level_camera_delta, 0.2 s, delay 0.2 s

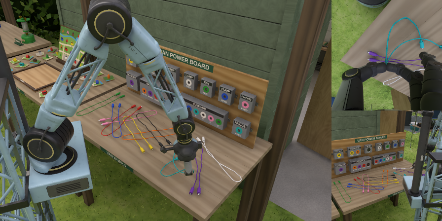R 104 878 902, 13 98 15, -5 -14 99, 0, tips 0 -11 159, 30 95 176, 0 7 162, -30 94 177. Base. Camera 985, 0 54 84, 100 -1 0

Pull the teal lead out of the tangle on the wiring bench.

R503565434500500500501t500523482i500500500m500464468r500500500 B500500500
